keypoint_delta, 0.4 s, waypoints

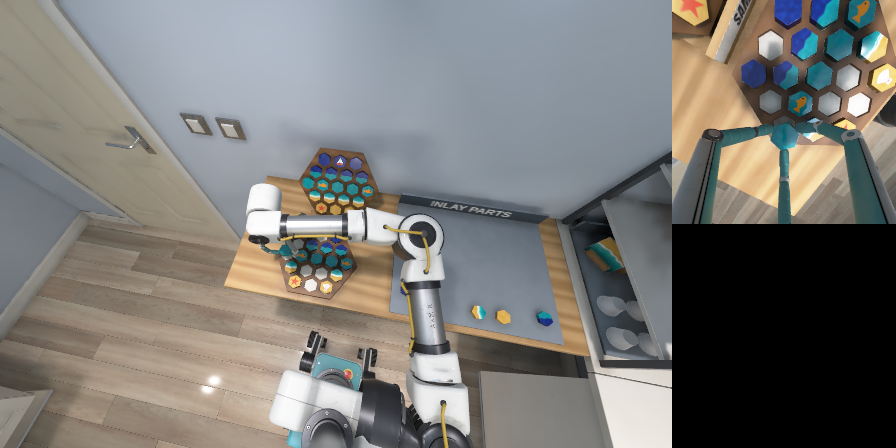R -177 815 339, -1 100 -1, -15 -1 -99, 39, tips 0 -25 199, 23 13 199, -22 13 200. Base. Camera 877, 0 88 47, 100 0 0

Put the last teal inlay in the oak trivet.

R498521500490500485516500514t500502499i498498499m502497499 B500500500
